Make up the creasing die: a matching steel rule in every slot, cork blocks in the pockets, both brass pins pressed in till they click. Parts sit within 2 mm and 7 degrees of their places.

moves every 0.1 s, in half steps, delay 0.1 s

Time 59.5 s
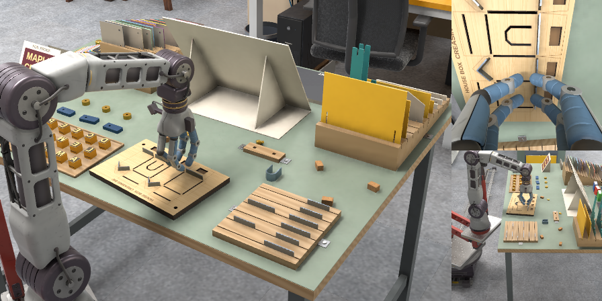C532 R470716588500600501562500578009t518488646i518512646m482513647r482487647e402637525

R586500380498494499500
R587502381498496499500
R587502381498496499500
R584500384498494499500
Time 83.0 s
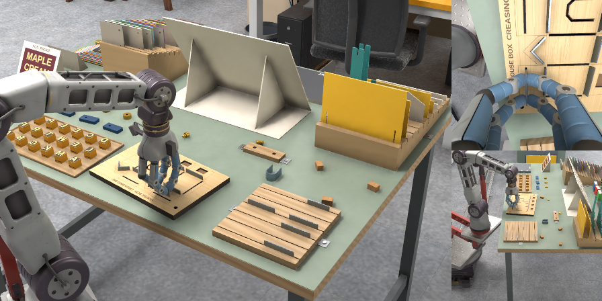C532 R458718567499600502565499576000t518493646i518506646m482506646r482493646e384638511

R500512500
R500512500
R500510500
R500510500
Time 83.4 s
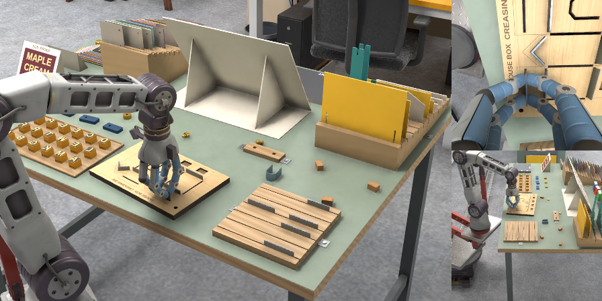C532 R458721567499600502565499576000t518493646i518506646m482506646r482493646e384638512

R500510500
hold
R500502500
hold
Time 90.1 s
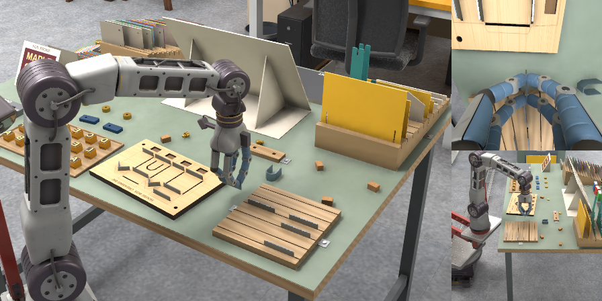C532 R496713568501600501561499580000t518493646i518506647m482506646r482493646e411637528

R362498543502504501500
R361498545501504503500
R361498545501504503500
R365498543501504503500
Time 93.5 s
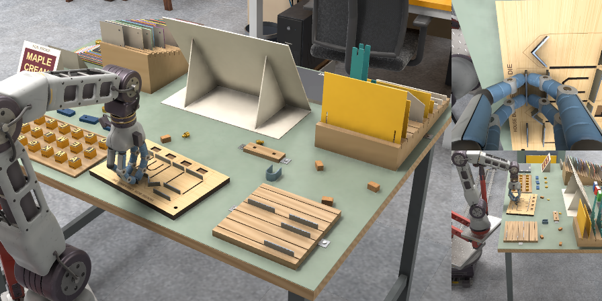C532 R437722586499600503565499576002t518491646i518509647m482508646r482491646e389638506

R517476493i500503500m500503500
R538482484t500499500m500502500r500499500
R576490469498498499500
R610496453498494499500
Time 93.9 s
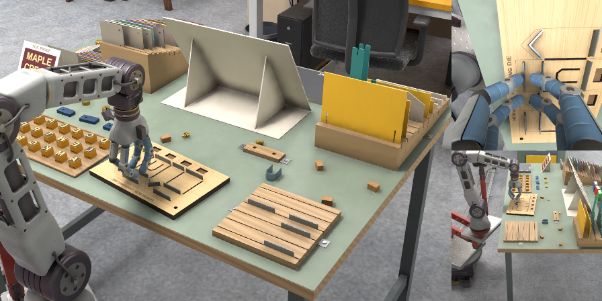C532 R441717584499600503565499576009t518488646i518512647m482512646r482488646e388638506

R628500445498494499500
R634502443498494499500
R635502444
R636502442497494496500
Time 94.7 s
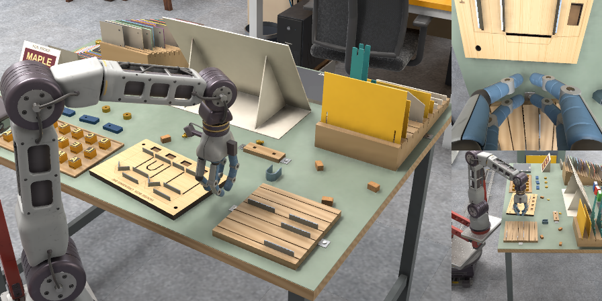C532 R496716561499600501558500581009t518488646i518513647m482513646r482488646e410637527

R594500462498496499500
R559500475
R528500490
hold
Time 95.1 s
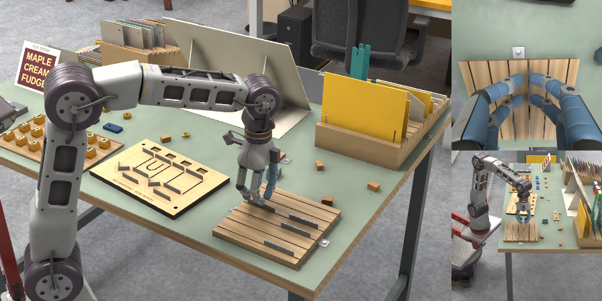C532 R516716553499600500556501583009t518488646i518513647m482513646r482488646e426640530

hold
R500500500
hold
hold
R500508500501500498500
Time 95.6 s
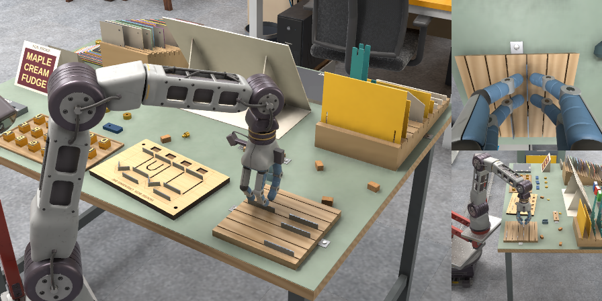C532 R517716553500600500556500583009t518488646i518513647m482513646r482488646e427640530

R499516502
R499520502
R500522500
R500518500
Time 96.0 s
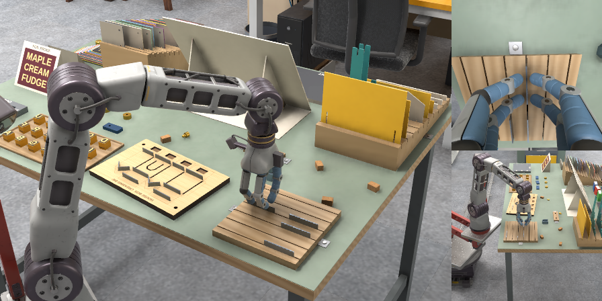C532 R517719553500600500556500583009t518488646i518513647m482513646r482488646e427640530

R500512500t500501500i500497499m500499500r500501500
R500506500t500504500i500494499m500495500r500504500
Ri500494500
Rt500504500m500495500r500504500
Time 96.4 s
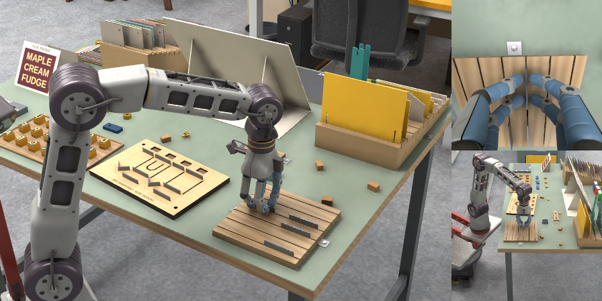C532 R517722553500600500556500583006t518489646i518511646m482512647r482489646e427640530

Rt500504500i500496500m500495500r500504500
Rt500499500i500500499r500504500
Rt500501499i500496498m500497498r500502499
Rt500505498i500491496m500492496r500507497
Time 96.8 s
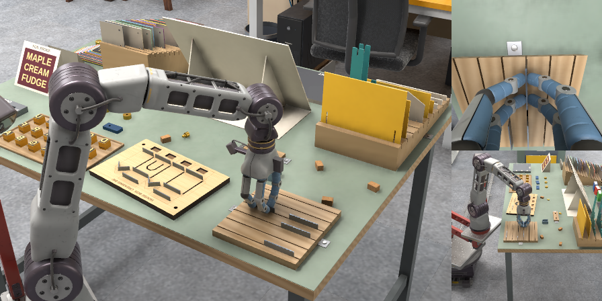C532 R517722553500600500556500583000t518492647i518508647m482507647r482492647e427640530

Rt500509496i500486494m500488493r500512494
Rm500487494r500513494
R500498500i500487494m500488494
R500490500
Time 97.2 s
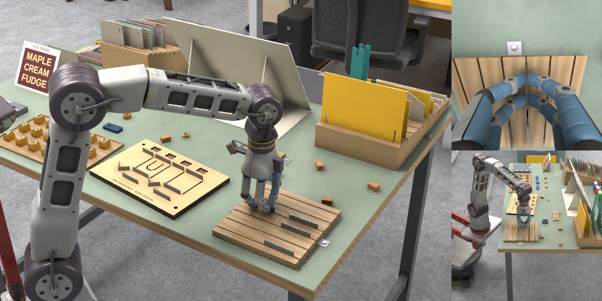C532 R517722553500600500556500583000t518493646i518506646m482506646r482493646e427640530

R500480500
R500472500
R500468500
R500478500
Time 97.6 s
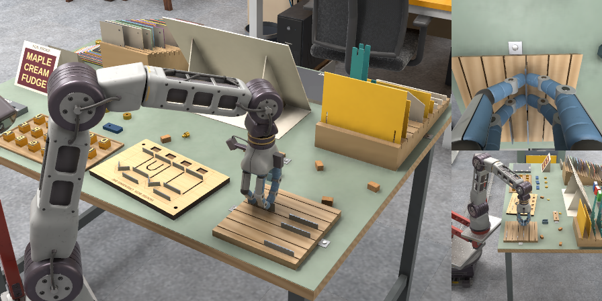C532 R517718553500600500556500583000t518493646i518506646m482506646r482493646e427640530

R500492500
hold
hold
R485494510500494500500
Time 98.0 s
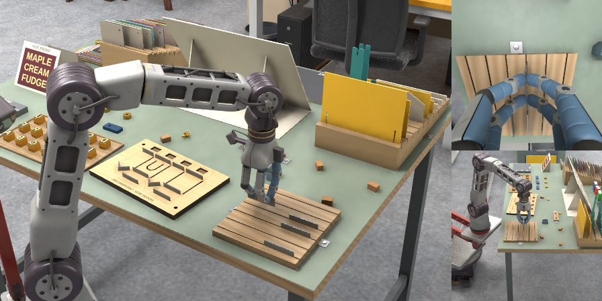C532 R517715553500600500556500583000t518493646i518506646m482506646r482493646e426640530

R467488523500482500500
R439488544500466500500
R416496561500452500500
R400498571500444500500
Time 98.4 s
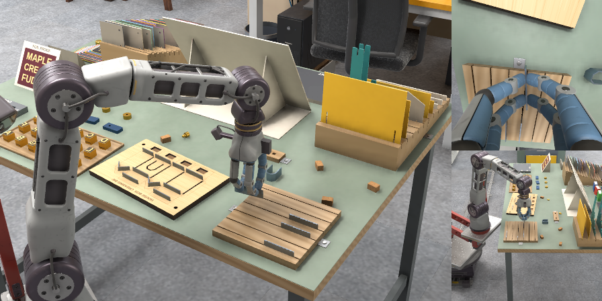C532 R508714559501600500540500591000t518493646i518506646m482506646r482493646e421639530

R395500575499440502500
R394500577499440502500t500508496m500489495
R395500575499440502500
R395500575499440502500
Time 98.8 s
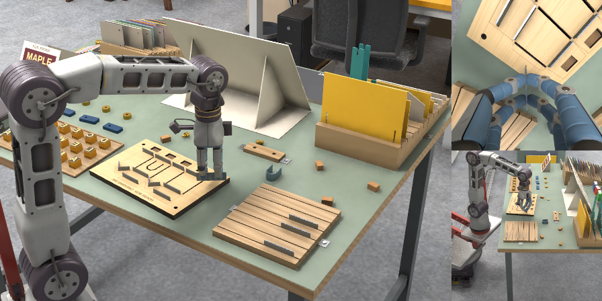C532 R485714575501600499498501600000t518493646i518506646m482506646r482493646e407637527

R395500575501440503500
R394500577501440503500
R394498577501440503500
R396498573499442502500
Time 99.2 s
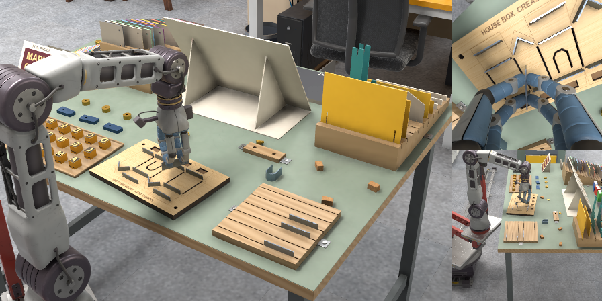C532 R462714591501600499455502589000t518493646i518506646m482506646r482493646e400636523

R404502568499446502500
R428512552501460503500
R457522533501476503500
R480516516502488501500
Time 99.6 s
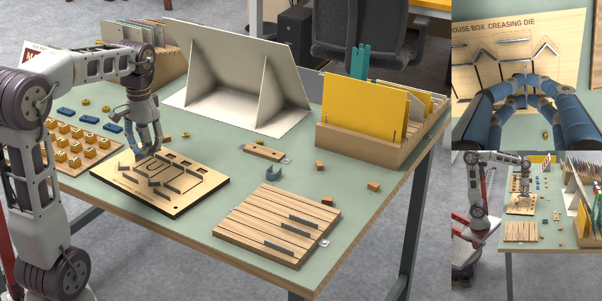C532 R445715603501600498427502569000t518493646i518506646m482506646r482493646e400636522

hold
hold
hold
hold
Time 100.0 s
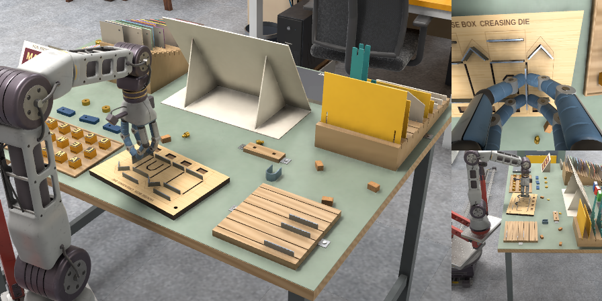C532 R443717605501600499425502566000t518493646i518506646m482506646r482493646e400636523

R500502500
R500506500
R500510500497500501500
R499510502i500486494m500490496r500511495
R499510502498500499500
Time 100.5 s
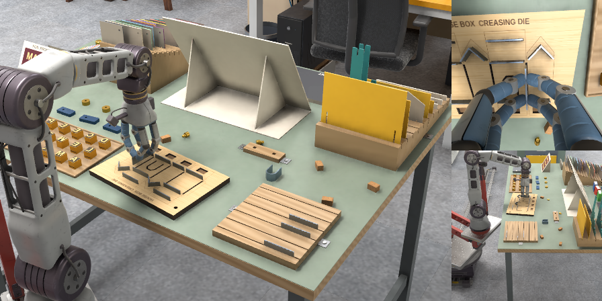C532 R443718605501600498425502566000t518493646i518506646m482506646r482493646e400636524

R500512500
R500512500
R500512500
R500512500
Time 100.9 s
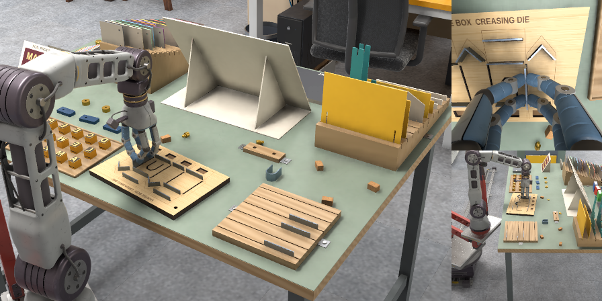C532 R443720605501600498425503566000t518492646i518505646m482506646r482493646e401636524

R500512500
hold
hold
hold
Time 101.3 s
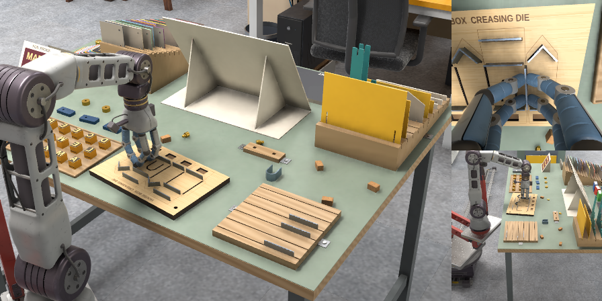C532 R443722605501600498425503566000t518492646i518505646m482506646r482493646e401637525

R500502500t500504498i500493497m500495498r500506498
Rt500501500i500499500m500499500r500501500
Rt500499500i500501500m500501500r500499500
hold
R500496500t500499499i500501499m500501499r500499499
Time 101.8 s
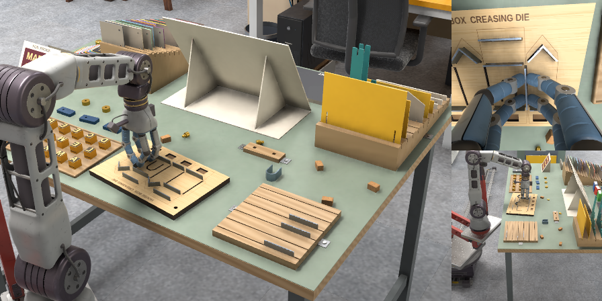C532 R443722605501600498425503566000t518491646i518507647m482507646r482492647e401636525

R500490500m500502500
R500480500t500497500i500503500m500504500r500497500
R503474499i500503500m500503500
R516476488500506500500i500504500m500503500
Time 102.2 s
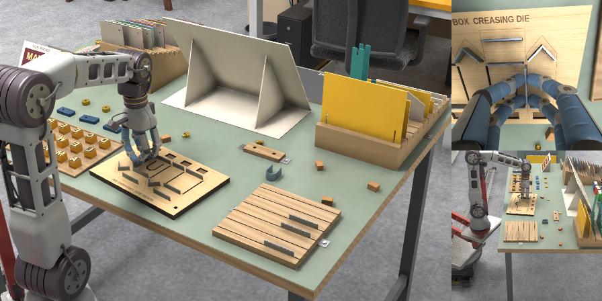C532 R443720605501600498425503566002t518490646i518508646m482509646r482490646e401636524

R534482475500516500500i500504500m500502500
R567490452500530500500r500499500
R599496431500542500500r500499500
R615500419500548500500m500501500
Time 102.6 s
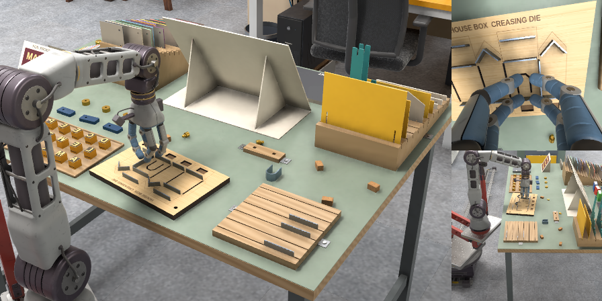C532 R451716599501600498433502574009t518488646i518512646m482512646r482488646e400636523

R619500415501552498500
R620500413501552498500
R620502413498552499500
R619502415498552499500
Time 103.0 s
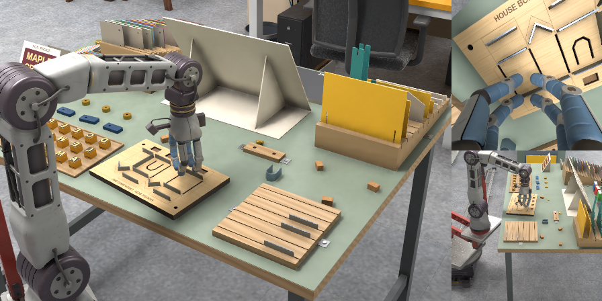C532 R476716582500600499465501594010t518487646i518513646m482513646r482487646e403637525

R621502416499552497500
R622500414499552497500
R622502414499552497500
R619502415499552497500
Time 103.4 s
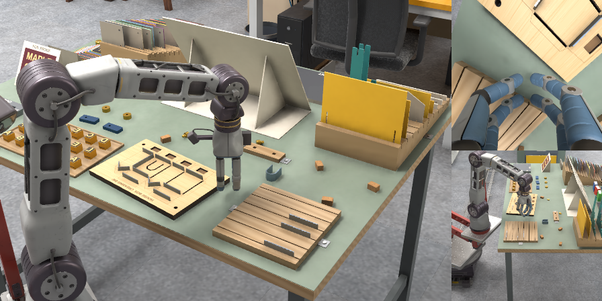C532 R501716564499600499502501600010t518487646i518513646m482513646r482487646e416638530

R619502415498552499500
R618502416500550500500
R610502423501546498500
R582500442499536497500
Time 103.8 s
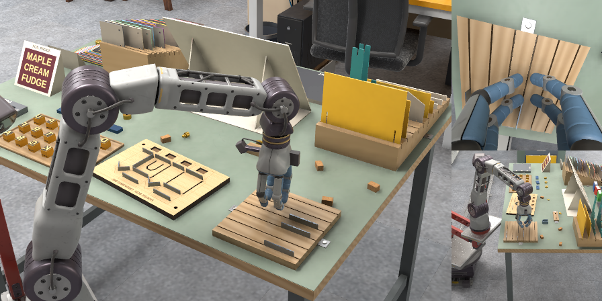C532 R527716546499600500539501592010t518487646i518513646m482513646r482487646e436643529

R551500464498522499500
R525500484498510499500
hold
hold
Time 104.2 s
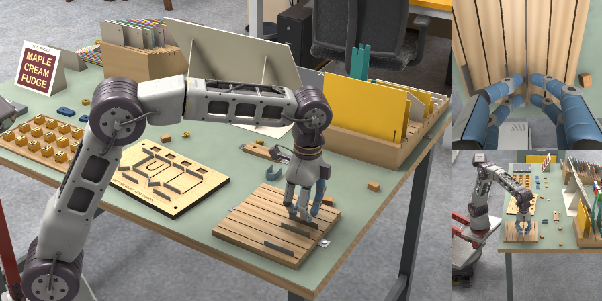C532 R540716537499600500556500583010t518487646i518513646m482513646r482487646e447647528

hold
hold
hold
R499508502501500498500
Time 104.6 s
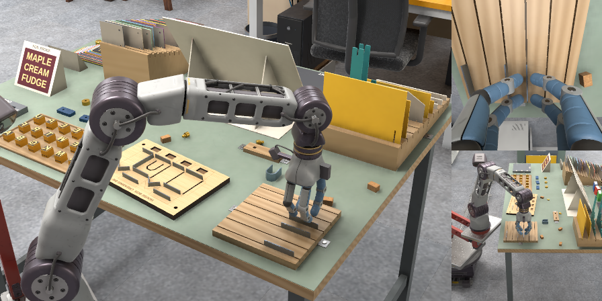C532 R540716537499600500556500583010t518487646i518513646m482513646r482487646e447647528

R499516502
R500520500
R500522500
R500518500
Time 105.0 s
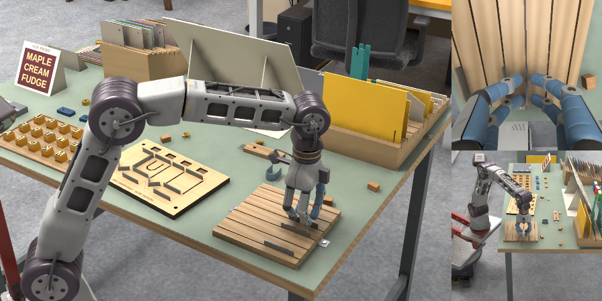C532 R540720537500600500556500583010t518487646i518513646m482513646r482487646e446647528

R500512500t500501500i500499500m500499500r500501500
Rt500504500i500496500m500496500r500505500
R500502500
Rt500504500i500495500m500496500r500505500
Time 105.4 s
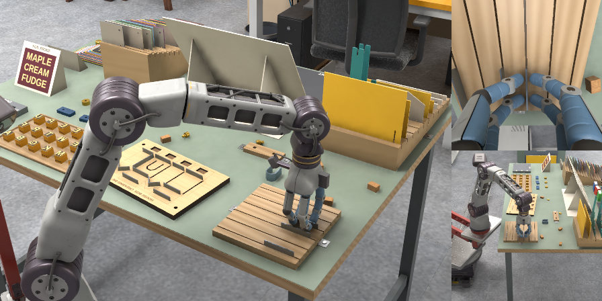C532 R540722537500600500556500583006t518490646i518511646m482511646r482489647e447647528

Rt500504500i500495500m500496500r500505500
Rt500504500i500495500m500496500r500504500
Rt500499500i500500499m500498500r500501500
Rt500502498i500495497m500495497r500505497
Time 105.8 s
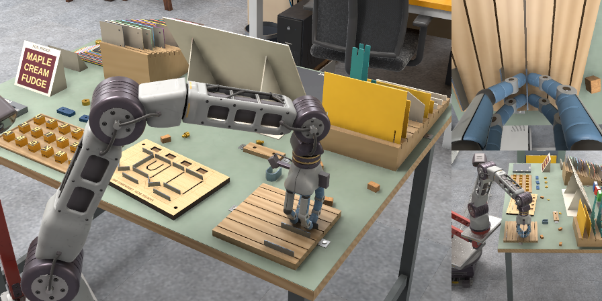C532 R540722537500600500556500583000t518493647i518508647m482508647r482493647e447647528

Rt500506497i500490495m500490495r500510495
Rt500509496i500487494m500487494r500514493
R500498500m500488495
R500490500
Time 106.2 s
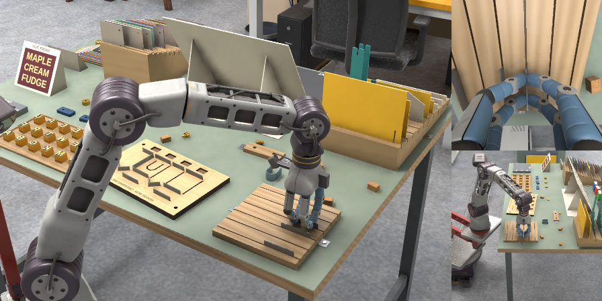C532 R540722537500600500556500583000t518493646i518507646m482507646r482494646e447647528

R500480500
R500470500
R500468500
R500478500
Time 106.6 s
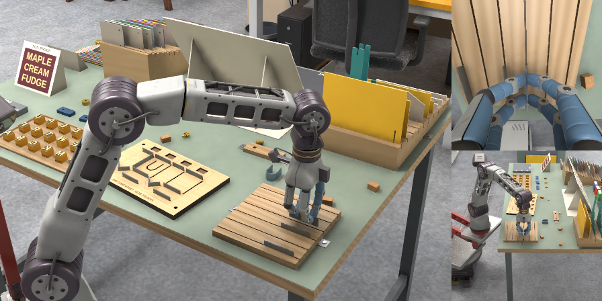C532 R540717537500600500556500583000t518493646i518507646m482507646r482494646e446647528

hold
hold
hold
R484494512500494500500
R463490526500482500500
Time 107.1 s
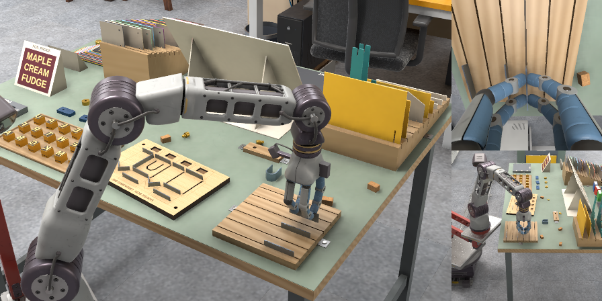C532 R540715537500600500556500583000t518493646i518507646m482507646r482494646e446647528

R430490549501466498500
R403496565500452500500
R384496578500444500500
R381500581500440500500
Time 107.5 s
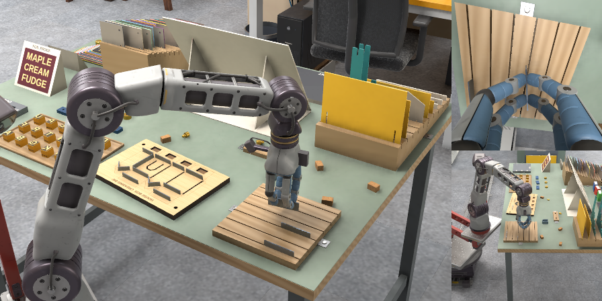C532 R526714547501600500535500594000t518493646i518507646m482507646r482494646e433642529

R380498583502440501500
R380498583501440503500
R380498583501440503500
R380500583502440501500
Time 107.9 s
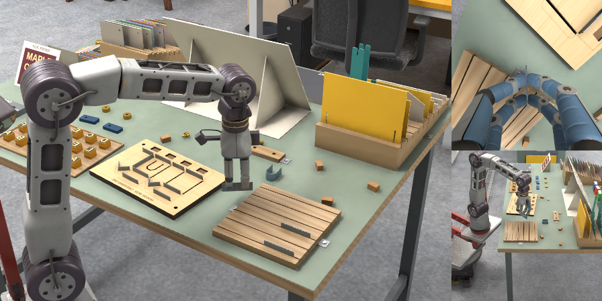C532 R500714564501600500492500600000t518493646i518507646m482507646r482494646e413637529

R382500584502440501500
R382498584501442503500
R383498582501442503500
R390502577502446501500
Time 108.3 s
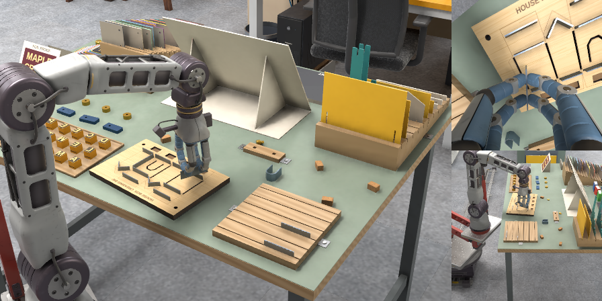C532 R474714581501600500450500586000t518493646i518507646m482507646r482494646e401636524

R418512558502460501500
R450520537501474503500
R477514517
R493506505
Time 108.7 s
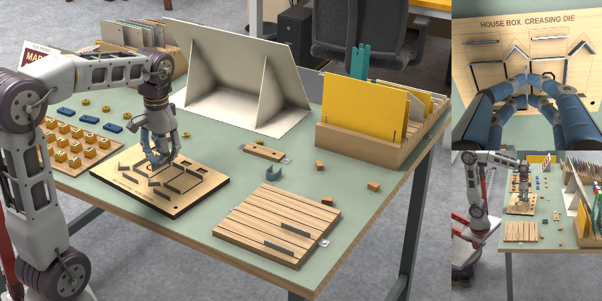C532 R456716593501600501426500567000t518493646i518507646m482507646r482494646e398637521

R502500501502500501500
R502500501
hold
Ri500489496
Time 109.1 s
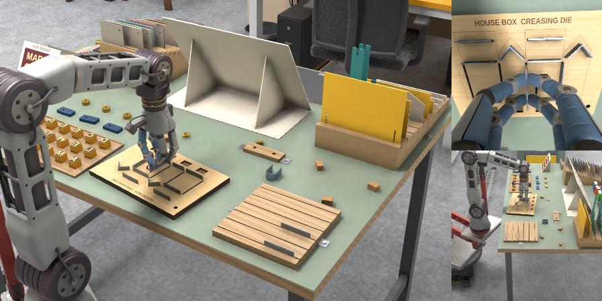C532 R455717594500600501425499566000t518493646i518507646m482507646r482494646e398637521

hold
R500504500
R501510498
R501512498
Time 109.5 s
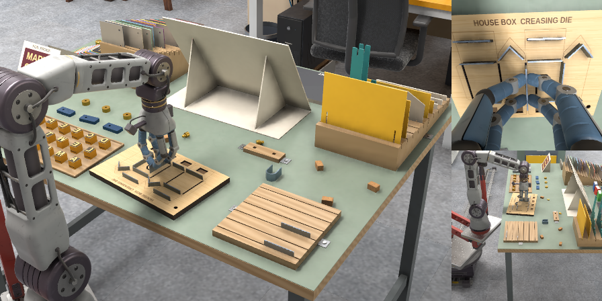C532 R455717594500600501425499566000t518493646i518507646m482507646r482494646e398637521

R500510500
R500512500
R500512500
R500512500
